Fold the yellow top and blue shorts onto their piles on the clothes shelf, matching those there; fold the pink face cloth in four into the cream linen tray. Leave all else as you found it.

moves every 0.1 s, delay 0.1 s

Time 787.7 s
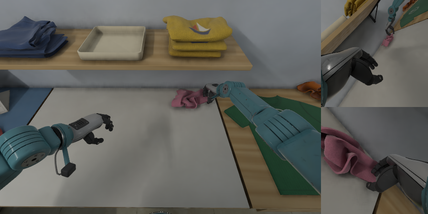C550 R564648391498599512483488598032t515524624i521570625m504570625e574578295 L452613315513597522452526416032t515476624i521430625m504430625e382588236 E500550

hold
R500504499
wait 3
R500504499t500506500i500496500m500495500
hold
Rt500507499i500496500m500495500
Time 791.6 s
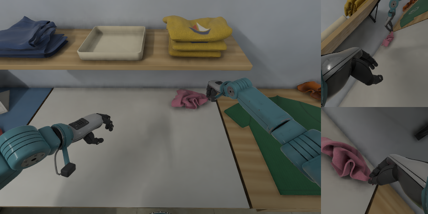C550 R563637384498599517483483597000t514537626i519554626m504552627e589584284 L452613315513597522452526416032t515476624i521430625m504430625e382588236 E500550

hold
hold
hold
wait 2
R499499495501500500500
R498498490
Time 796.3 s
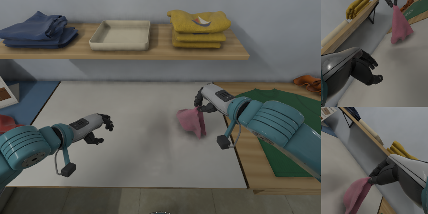C550 R532592329481590540463456581000t514538626i519554626m504552627e610590259 L452613315513597522452526416032t515476624i521430625m504430625e382588236 E500550

B487503500
hold
hold
hold
hold
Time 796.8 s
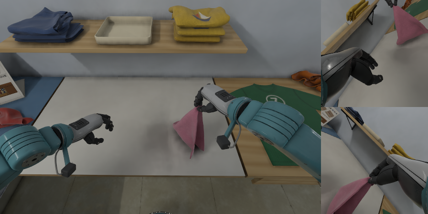C550 R531592329481590540463456582000t514538626i519554626m504552627e609590258 L452613315513597522452526416032t515476624i521430625m504430625e382588235 E500550

hold
hold
hold
hold
hold
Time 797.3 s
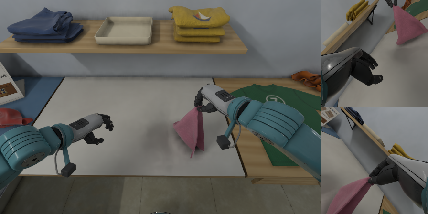C550 R531592329481590540463456581000t514538626i519554626m504552627e609590259 L452613315513597522452526416032t515476624i521430625m504430625e382588235 E500550

hold
hold
hold
R498496502
R495491505501499501500
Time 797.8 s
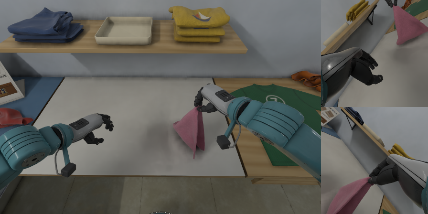C550 R532592329481590540463456581000t514538626i519554626m504552627e609590259 L452613315513597522452526416032t515476624i521430625m504430625e382588235 E500550

R492485508502497501500
R491480510502497501500
R489476512502497501500
R487473513503496501500
R487472514504496502500
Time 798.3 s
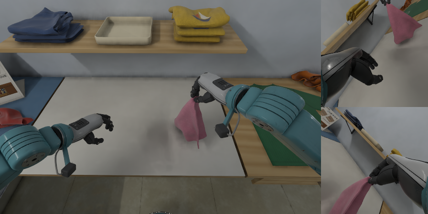C550 R528585332479589541460454579000t514538626i519554626m504552627e606588267 L452613315513597522452526416032t515476624i521430625m504430625e382588235 E500550

R488471513503496502500
R488471513503496502500
R488471513503495502500
R488471513503495502500
R489470512503496502500
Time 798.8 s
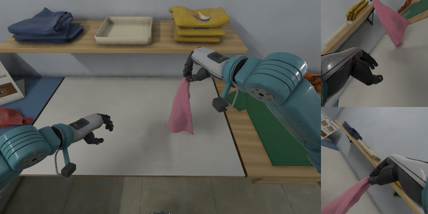C550 R521569340472585544456448573000t514538626i519554626m504552627e600583278 L452613315513597522452526416032t515476624i521430625m504430625e382588235 E500550

R489469511503496502500
R489470511503496502500
R490473510503496502500
R492476509502496501500
R494481507502497501500
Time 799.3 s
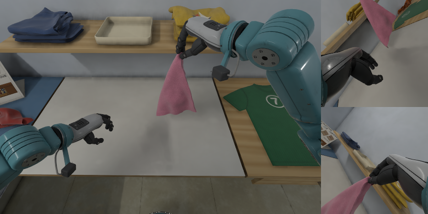C550 R514553346466582546452443567000t515538626i519554626m504552627e594575288 L452613315513597522452526416032t515476624i521430625m504430625e382588235 E500550

R496486504502498501500
R498493502501499501500
hold
hold
hold
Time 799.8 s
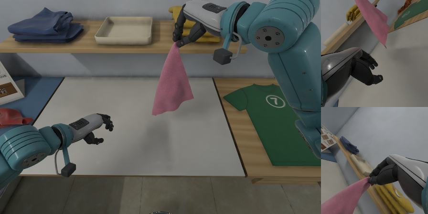C550 R513547349464581546450441564000t515538626i519554626m504552627e592572291 L452613315513597522452526416032t515476624i521430625m504430625e382588235 E500550

hold
hold
hold
R500500501
hold
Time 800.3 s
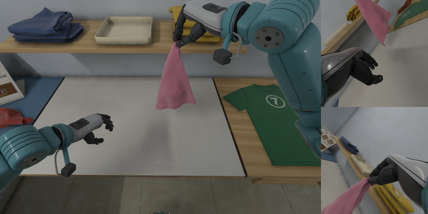C550 R513547349464581547450441564000t515538626i519554626m504552627e592572291 L452613315513597522452526416032t515476624i521430625m504430625e382588235 E500550

hold
hold
hold
hold
hold
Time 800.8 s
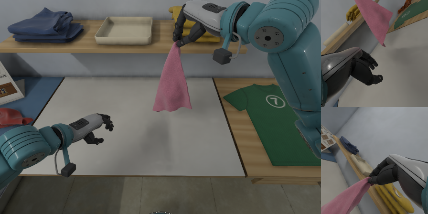C550 R513547349464581547450441564000t515538626i519554626m504552627e592572291 L452613315513597522452526416032t515476624i521430625m504430625e382588235 E500550

hold
hold
hold
hold
hold
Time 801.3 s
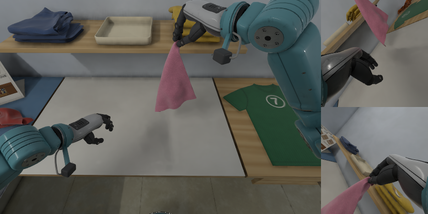C550 R513547349464581547450441564000t515538626i519554626m504552627e592572291 L452613315513597522452526416032t515476624i521430625m504430625e382588235 E500550

hold
hold
hold
hold
hold
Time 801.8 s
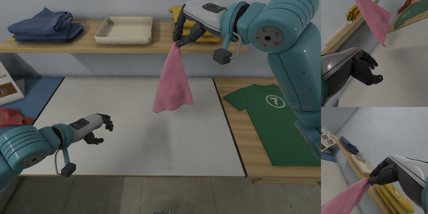C550 R513547349464581547450441564000t515538626i519554626m504552627e592572291 L452613315513597522452526416032t515476624i521430625m504430625e382588235 E500550

hold
hold
hold
hold
hold
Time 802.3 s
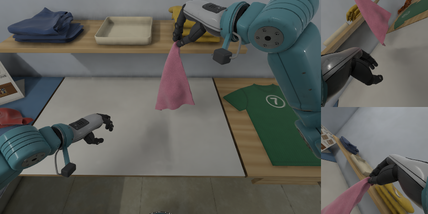C550 R513547349464581547450441564000t515538626i519554626m504552627e592572291 L452613315513597522452526416032t515476624i521430625m504430625e382588235 E500550

hold
hold
hold
hold
hold
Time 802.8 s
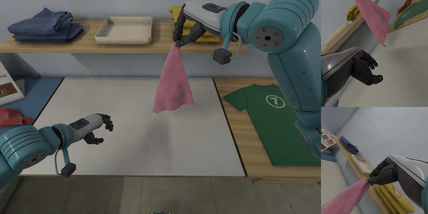C550 R513547349464581547450441564000t515538626i519554626m504552627e592572291 L452613315513597522452526416032t515476624i521430625m504430625e382588235 E500550

hold
hold
hold
hold
hold
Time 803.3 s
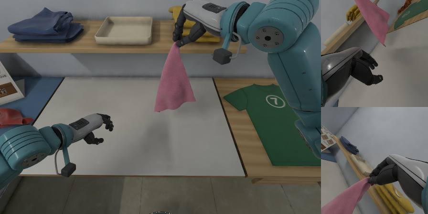C550 R513547349464581547450441564000t515538626i519554626m504552627e592572291 L452613315513597522452526416032t515476624i521430625m504430625e382588235 E500550

hold
hold
hold
hold
hold
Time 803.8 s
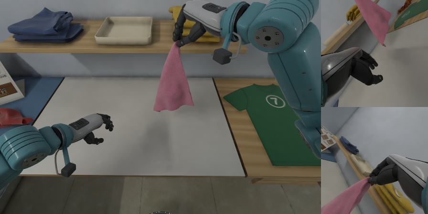C550 R513547349464581547450441564000t515538626i519554626m504552627e592572291 L452613315513597522452526416032t515476624i521430625m504430625e382588235 E500550

hold
hold
hold
hold
hold
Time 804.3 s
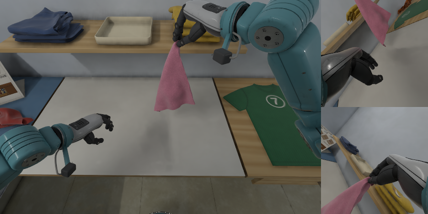C550 R513547349464581547450441564000t515538626i519554626m504552627e592572291 L452613315513597522452526416032t515476624i521430625m504430625e382588235 E500550

hold
hold
hold
hold
hold
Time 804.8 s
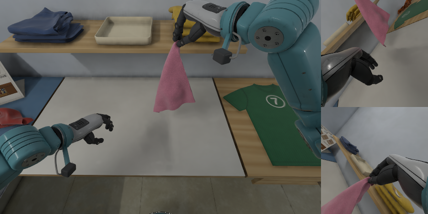C550 R513547349464581547450441564000t515538626i519554626m504552627e592572291 L452613315513597522452526416032t515476624i521430625m504430625e382588235 E500550

hold
hold
hold
hold
hold
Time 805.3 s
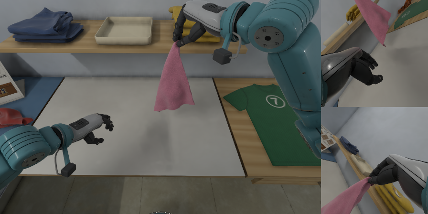C550 R513547349464581547450441564000t515538626i519554626m504552627e592572291 L452613315513597522452526416032t515476624i521430625m504430625e382588235 E500550

hold
Lt500501500i500499500m500499500
R500500500499501500500 L501500500501501500500t500504500i500496500m500496500
R500500500499502500500 L503500500501502501500
R500500500499503499500 L504500500501503502500m500497500
R500501500499504499500 L505500500502503502500
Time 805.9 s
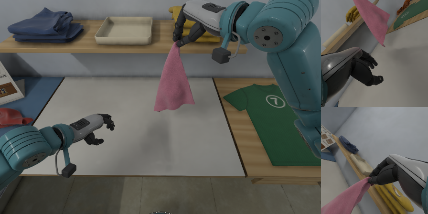C550 R513547349465581546452442565000t515538626i519554626m504552627e592572292 L453613315512597523450526417038t515480624i521426625m504426625e382588236 E500550

R500501501498505500500 L506500500502503502500
R500501501498505500500 L507500500502504502500
R500500500498506499500 L507500501503505502500
R499501500498507499500 L508500500504505503500
R499501501498507499500 L509499500504506503500
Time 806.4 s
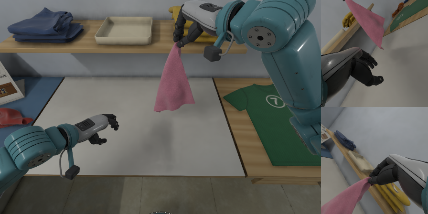C550 R513548349470583547458445572000t514538626i519554626m504552627e589571293 L456613315510596527443528423039t515480624i521426625m504426625e383589238 E500550

R500501501497508499500 L510499500504507503500
R500501501497509498500 L510500501504507504500
R500502501497509498500 L511500500504507504500
R499501501497510499500 L512500500504507504500
R500502501496510499500 L512499500505508504500
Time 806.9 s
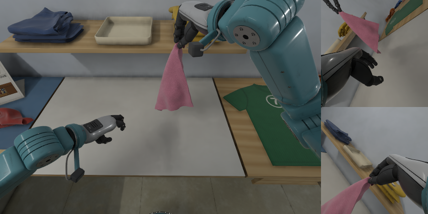C550 R513548350479586546468449580000t514538626i519554626m504552627e585569296 L461613316507594533432529432039t515480624i521426625m504426625e385590241 E500550

R500502501496510499500 L512499500505508505500
R500501502496510498500 L512499500505508505500
R499501502496510498500 L513499500505508504500
R499501502497510499500 L512500500505508504500
R499502501497510499500 L512499500504509504500
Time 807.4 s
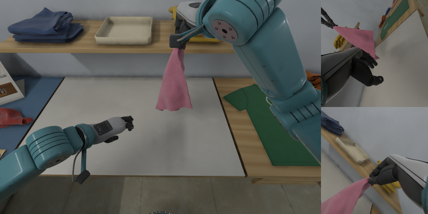C550 R513549350490590543482456588000t514538626i519554626m504552627e578565300 L468613316505591540421528446039t515480624i521426625m504426625e387592245 E500550

R500502501496511498500 L512499499504509504500
R500501501496511498500 L512499499505508504500
R499501501496510499500e490490505 L512499500505508504500
R500501502497510500500e494487505 L512499500505508504500
R500502502497510500500e497484505 L512499499504507504500
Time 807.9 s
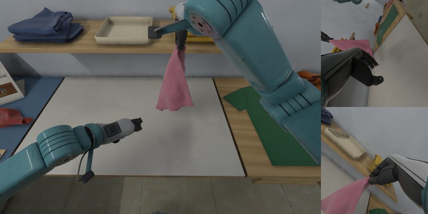C550 R513550351499593538499462593000t514537626i519554626m504552627e571561303 L474612316504588547412526461039t515480624i521426625m504426625e390593250 E500550

R500502501497510500500e497483505 L511499499504507504500
R500501501497510501500e498482504 L511498499504507504500
R500501502497510501500e501477504 L512499499504507504500
R500501502497510502500e504470504 L512498500504507504500
R501502502497511502500e506467503 L511498500504507504500
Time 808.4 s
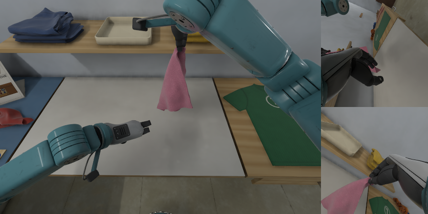C550 R514552352505594533516467593000t513537626i519553626m504552627e570552305 L480611316504584554406521474039t515480624i521426625m504426625e393594254 E500550

R501501502497510501500e502468502 L511498499504507504500
R501501502496510501500e500471501 L512498499504507503500
R500501501496510502500e498474500 L512498499504507503500
R500501501497510502500e495477500 L511497500504507504500
R500501502497511501500e494478499 L511497500504507504500
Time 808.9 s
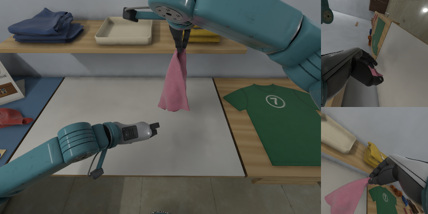C550 R514553352507596526533473590000t513537626i519553626m504552627e571536306 L486610316506581559402517487039t515480624i521426625m504426625e396594259 E500550

R501502502497511501500e493482499 L511498500504507504500
R500500502497510501500e491483499 L511497500505507504500
R500501501497510501500e493484498 L511497499504507504500
R500501502497509502500e492484498 L511496499504507503500
R500501501497509502500e493488498 L509497499504506503500
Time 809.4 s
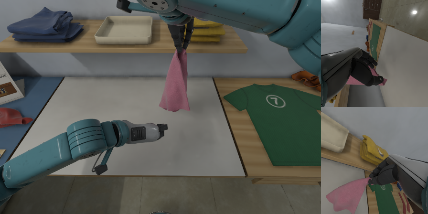C550 R514553353510598519552479583000t512537626i519552626m504552627e567526305 L492608316508576564400509502039t515480624i521426625m504426625e399594265 E500550

R501501501497508501500e492490499 L509498499503505503500
R500500501498508501500 L508497500503505503500
R500501502498507501500e491492498 L507498500502505503500
R500501501498506501500 L507498500502504502500
R500500501499506500500e493492498 L506498500502504502500
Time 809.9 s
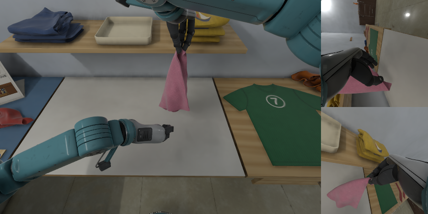C550 R515554353510599513563484576000t512537626i519552626m504552627e563521304 L497607316510573568401503511039t515480624i521426625m504426625e402593269 E500550

R500501501499505500500 L506498500502504502500
R500500501499504501500 L505499500502503501500
R501501500499503501500e497495499 L504499500502502501500
R500501500499503500500e497494498 L503499500501502501500
R500500500e497497499
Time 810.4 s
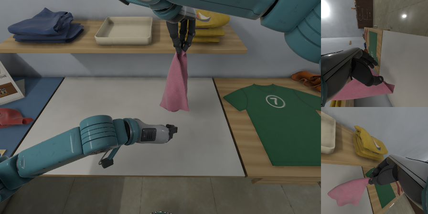C550 R515554354510599511569486571000t512537626i519552626m504552627e560519304 L499606316512571570401501517039t515480624i521426625m504426625e404592272 E500550

Re499497499
hold
hold
hold
hold
